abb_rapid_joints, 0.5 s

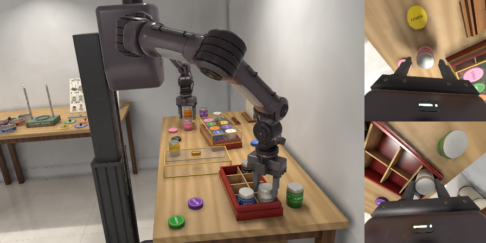R joints 80 48 -120 91 -53 -7 84, 443 -277 75, 0 0 -100, 74 -67 0, 50. L joints 71 99 -120 103 -41 -7 -27, 232 511 79, 0 0 -100, 89 -45 0, 72. Torso joints 879. Base. Camera 182 -1076 613, 1 94 -33, 100 -4 -7
T_ROB_R: MoveAbsJ [80.3,48.2,-120.2,90.9,-52.6,-7.0,84.4], vmax, fine, tool0;
T_ROB_R: g_MoveTo 50.4;
T_ROB_L: MoveAbsJ [70.7,98.8,-119.9,102.7,-41.0,-6.7,-27.0], vmax, fine, tool0;
T_ROB_L: g_MoveTo 72.4;
Set_torso [878.6];
Set_base [0.0,0.0,0.0];

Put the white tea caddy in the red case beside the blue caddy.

T_ROB_R: MoveAbsJ [79.6,47.7,-120.8,90.1,-51.2,-7.5,84.2], vmax, fine, tool0;
T_ROB_R: g_MoveTo 61.4;
T_ROB_L: MoveAbsJ [68.9,95.1,-122.2,100.1,-36.8,-6.6,-25.7], vmax, fine, tool0;
T_ROB_L: g_MoveTo 32.4;
Set_base [-0.2,-0.1,0.0];
